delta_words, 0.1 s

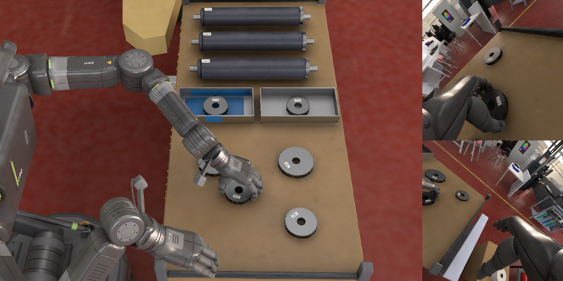R -88 1075 496, 0 100 0, 100 0 -3, 96, tips 15 -12 123, 21 106 124, 4 106 125, -13 107 122, -28 104 102. L 38 1296 798, 0 100 0, -98 0 20, 73, tips 15 -2 124, 21 -89 125, 4 -91 125, -13 -88 122, -28 -90 109. Camera 1310, -2 80 60, 100 3 0

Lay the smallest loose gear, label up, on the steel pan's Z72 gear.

R right 0 tipaway 0 L left 1 up 1 tipaway 0 close 18t502463496i499516500m500505500r500500500l500501500
